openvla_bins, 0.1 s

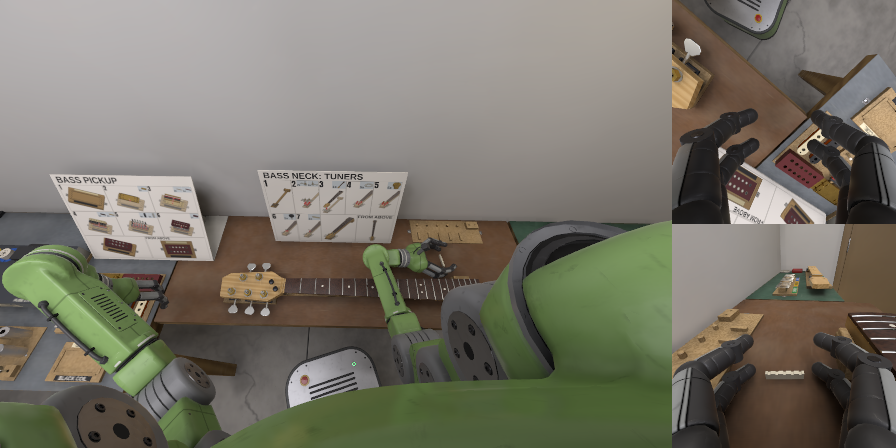R 370 114 825, 97 3 25, 12 83 -55, 63, tips 18 -39 146, 18 39 147, -18 39 147, -18 -41 146. L -492 220 628, 0 54 84, -78 53 -34, 55, tips 19 36 147, 18 -36 147, -18 -36 147, -18 35 147. Base. Head -16 57. Camera 786, 0 -54 -84

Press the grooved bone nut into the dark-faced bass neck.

128 125 123 128 128 128 128 128 128 128 128 128 128 128 128 128 128 128 128 128 128 128 128 128 128 112 128 128 128 128 128 128 128 128 128 128 128 128 128 128 128 128 128
